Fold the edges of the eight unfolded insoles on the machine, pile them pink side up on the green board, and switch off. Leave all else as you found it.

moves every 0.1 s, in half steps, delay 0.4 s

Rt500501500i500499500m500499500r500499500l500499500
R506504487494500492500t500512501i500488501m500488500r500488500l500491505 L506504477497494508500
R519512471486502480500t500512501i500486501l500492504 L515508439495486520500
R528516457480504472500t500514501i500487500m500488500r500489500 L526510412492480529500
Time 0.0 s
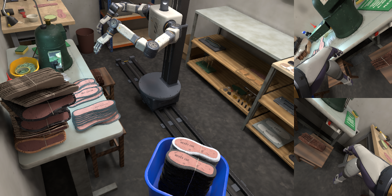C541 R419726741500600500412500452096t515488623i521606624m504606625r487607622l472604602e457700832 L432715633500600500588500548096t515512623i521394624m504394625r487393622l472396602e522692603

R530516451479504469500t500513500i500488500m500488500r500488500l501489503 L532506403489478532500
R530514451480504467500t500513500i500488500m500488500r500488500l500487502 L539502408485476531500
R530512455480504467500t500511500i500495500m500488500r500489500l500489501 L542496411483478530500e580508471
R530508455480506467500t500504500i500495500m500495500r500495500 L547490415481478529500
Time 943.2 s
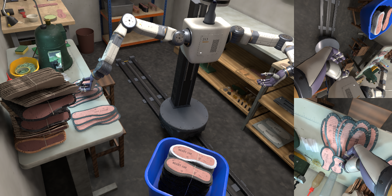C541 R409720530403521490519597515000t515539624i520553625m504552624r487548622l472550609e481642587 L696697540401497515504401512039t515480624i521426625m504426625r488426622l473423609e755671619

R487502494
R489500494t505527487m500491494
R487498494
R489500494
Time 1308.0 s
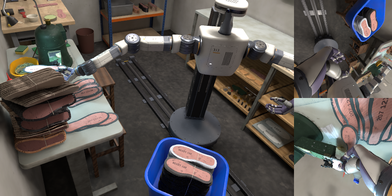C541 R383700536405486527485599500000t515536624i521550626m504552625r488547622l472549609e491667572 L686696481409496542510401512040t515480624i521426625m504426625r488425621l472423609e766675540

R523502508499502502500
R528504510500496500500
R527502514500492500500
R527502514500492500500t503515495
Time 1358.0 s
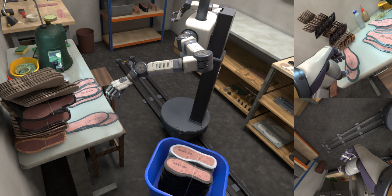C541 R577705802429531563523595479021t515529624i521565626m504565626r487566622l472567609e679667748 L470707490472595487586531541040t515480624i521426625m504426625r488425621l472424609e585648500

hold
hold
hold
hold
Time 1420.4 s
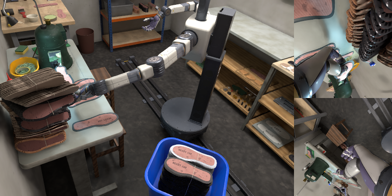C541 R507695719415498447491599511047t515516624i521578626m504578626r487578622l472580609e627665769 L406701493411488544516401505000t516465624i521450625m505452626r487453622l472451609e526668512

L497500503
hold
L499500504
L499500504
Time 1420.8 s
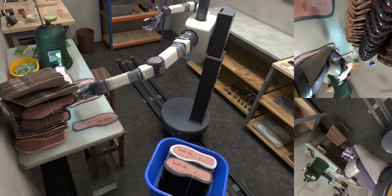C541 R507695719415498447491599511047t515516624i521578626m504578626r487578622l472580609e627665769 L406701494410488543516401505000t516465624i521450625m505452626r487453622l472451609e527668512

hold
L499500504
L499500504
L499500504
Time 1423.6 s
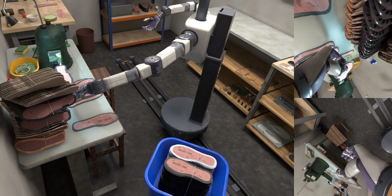C541 R507695719415498447491599511047t515516624i521578626m504578626r487578622l472580609e627665769 L404700496412488546516401505000t516465624i522450626m504452626r487453622l472451609e523669514

hold
hold
hold
hold
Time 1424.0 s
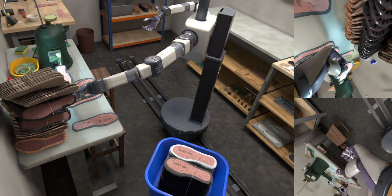C541 R507695719415498447491599511047t515516624i521578626m504578626r487578622l472580609e627665769 L404700496412488546516401505000t516465624i522450626m503452626r487453622l472451609e523669514

hold
Lm501506497
hold
hold
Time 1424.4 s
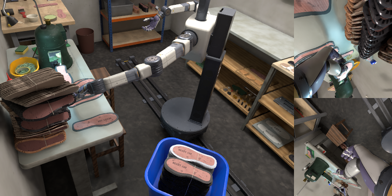C541 R507695719415498447491599511047t515516624i521578626m504578626r487578622l472580609e627665769 L404700496412488546516401505000t516465624i522450626m503452626r487453622l472451609e523669514

L498500499501498498500
L496500499
L496500499501498498500
L496500499500498500500
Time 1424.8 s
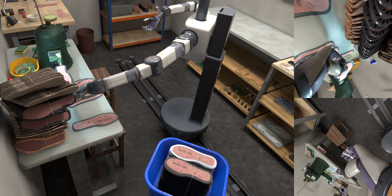C541 R507695719415498447491599511047t515516624i521578626m504578626r487578622l472580609e627665769 L404700496412488546516401505000t516465624i522450626m504452626r487453622l472451609e523669514

L496500501502496501500
L496500501
L496500499
hold
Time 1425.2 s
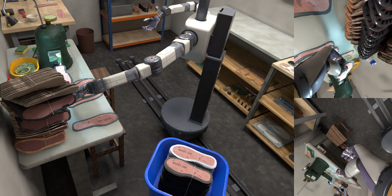C541 R507695719415498447491599511047t515516624i521578626m504578626r487578622l472580609e627665769 L404700495411489545515401505000t516465624i522450625m504452626r487453622l472451609e523669515

L498500499500502500500
L499500497
L496500499500504500500
hold
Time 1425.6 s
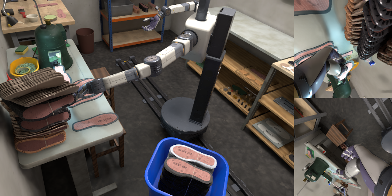C541 R507695719415498447491599511047t515516624i521578626m504578626r487578622l472580609e627665769 L403700495411488543515401504000t516466624i522450625m504452626r487453622l472451609e522669515

L498500499
L500500500500502500500
hold
hold
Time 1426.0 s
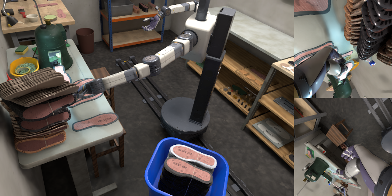C541 R507695719415498447491599511047t515516624i521578626m504578626r487578622l472580609e627665769 L402700495411488545515401504000t516466624i522450625m504452626r487453622l472451609e520670517

hold
hold
hold
hold
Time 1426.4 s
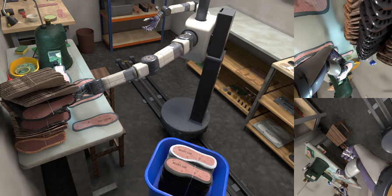C541 R507695719415498447491599511047t515516624i521578626m504578626r487578622l472580609e627665769 L402700495412488546515401504000t516466624i522450625m504452626r487453622l472451609e519670518

hold
hold
hold
hold
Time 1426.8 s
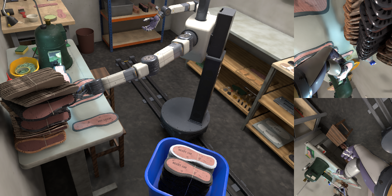C541 R507695719415498447491599511047t515516624i521578626m504578626r487578622l472580609e627665769 L402700495412488546515401504000t516466624i522450625m504452626r487453622l472451609e519670518

Li498507497
hold
hold
hold
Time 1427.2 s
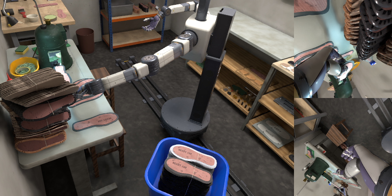C541 R507695719415498447491599511047t515516624i521578626m504578626r487578622l472580609e627665769 L402700495412488546515401504000t516466624i522450625m504452626r487453622l472451609e519670518

hold
hold
hold
L498500499
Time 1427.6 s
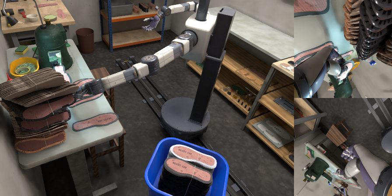C541 R507695719415498447491599511047t515516624i521578626m504578626r487578622l472580609e627665769 L402700495412488546515401504000t516466624i520451625m504452626r487453622l472451609e519670518

L498502499
L497502501499502502500
hold
L498500499500502500500
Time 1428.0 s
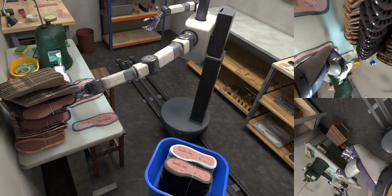C541 R507695719415498447491599511047t515516624i521578626m504578626r487578622l472580609e627665769 L402700495412488546515401504000t516466624i520451625m504452626r487453622l472451609e519670518

L498498499500502500500
L500498500500502500500
hold
hold
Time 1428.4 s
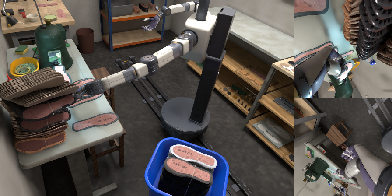C541 R507695719415498447491599511047t515516624i521578626m504578626r487578622l472580609e627665769 L402701495413488547516401504000t516466624i520450625m504452626r487453622l472451609e517671520

hold
hold
hold
R504500501 L512500496500496500500
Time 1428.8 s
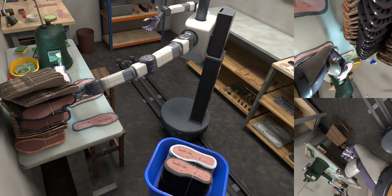C541 R507695719415498447491599511047t515516624i521578626m504578626r487578622l472580609e627665769 L402700495413488548516401504000t516466624i520450625m504452626r487453622l472451609e516671521

R505500504 L527500495500490500500
R509500505 L545496492502486501500
R509500503 L555492487502488501500
R507500505 L563486488
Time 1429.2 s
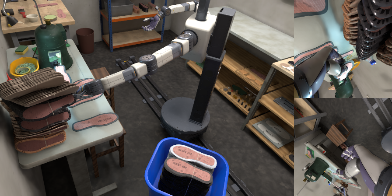C541 R507695719415498447491599511047t515516624i521578626m504578626r487578622l472580609e628665769 L402700495413488548516401504000t516466624i520450625m504452626r487453622l472451609e518671519

R506500506500498500500 L570480486501498498500t500487496i500506498
R506500506 L572478500
R509500505 L565478520500504500500e576492469
R507502505 L549482561500512500500
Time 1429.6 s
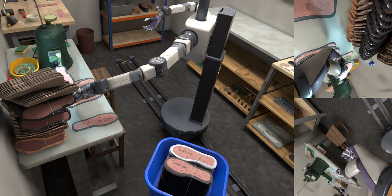C541 R509695720415498447491599511047t515516624i521578626m504578626r487578622l472580609e629665768 L409700493410488541516401505000t515466624i520451625m504452626r487453622l472451609e532667509

R507502505 L530484597500518500500
R506502506 L518488625500522500500
R508500507 L515490634500524500500
R509500505 L517492635502524501500
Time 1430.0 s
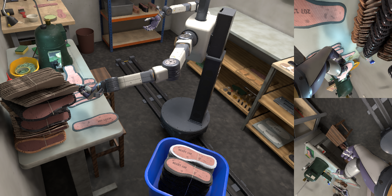C541 R510695721416498446491599511047t515516624i521578626m504578626r487578622l472580609e631666768 L424695494410488541515401505000t515466624i521451625m504452626r487453622l472451609e551664500

R507500505500498500500 L517492633502524501500
R507500505 L518492636500524500500
R506500506 L520494638500524500500e486498504
R505500504 L522496637500522500500e482504504
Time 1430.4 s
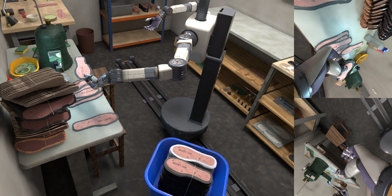C541 R512696722416498446491599511047t515516624i521578626m504578626r487578622l472580609e633666768 L428693516416488552516401503000t515466624i521451625m504452626r487453622l472451609e555662500

L522496632500522500500
R498500499 L525496636500524500500
R496502499 L525500634500524500500
R492502497500498500500 L527500634500524500500
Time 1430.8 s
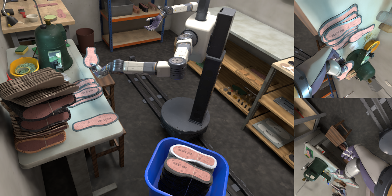C541 R513696723416498445491599511047t515516624i521578626m504578626r487578622l472580609e635666768 L432692544425488565516401500000t515466624i521451625m504452626r487453622l472451609e553661500

R492502497 L527500634500524500500
R491500497 L530502633500524500500
R491500495 L532502634500526500500
R491500495 L532504632502524501500
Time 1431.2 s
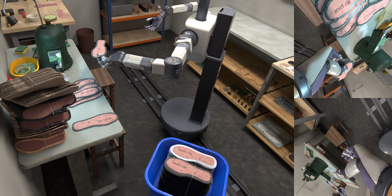C541 R513696723416498445491599511047t515516624i521578626m504578626r487578622l472580609e635666768 L437691571436488576516401498000t515466624i521451625m504452626r487453622l472451609e548661502

R492500497 L534504633502524501500
R492500497 L534508633500524500500
R492500497 L536506633500526500500
R491502497500498500500 L536508633500526500500e427526557
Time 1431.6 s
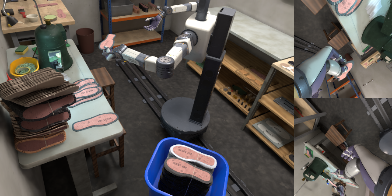C541 R511696722417498445491599511047t515516624i521578626m504578626r487578622l472580609e632666768 L445691601451488586515401495000t515466624i521451625m504452626r487453622l472451609e534666508

R491502497 L539510632500526500500e426520567
R492500497 L539512632500526500500
R492500497 L539514630500524500500
R493500495 L542514629500524500500
